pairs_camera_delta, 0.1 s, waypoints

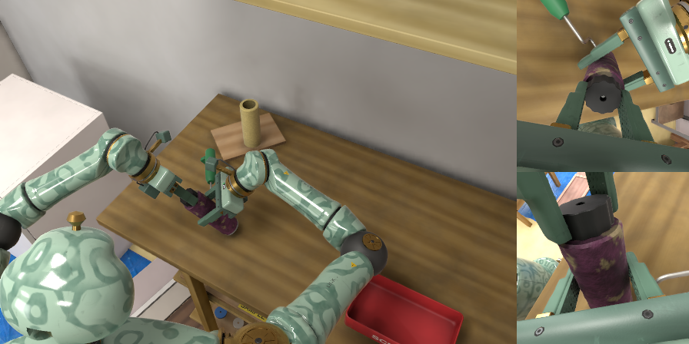R -135 97 1113, -69 52 51, -9 -76 65, 53. L -169 59 1063, 57 50 65, 62 27 -74, 38. Base. Camera 1778, -6 -65 -76

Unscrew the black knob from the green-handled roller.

R: position x=-1 y=+2 z=+0 rotation rx=+0.6 ry=-0.6 rz=-0.1 grip=-10 | L: position x=+0 y=+0 z=+0 rotation rx=-15.9 ry=-13.6 rz=-18.2 grip=-10 | base forward=+0 left=+0 turn_left=+0.0
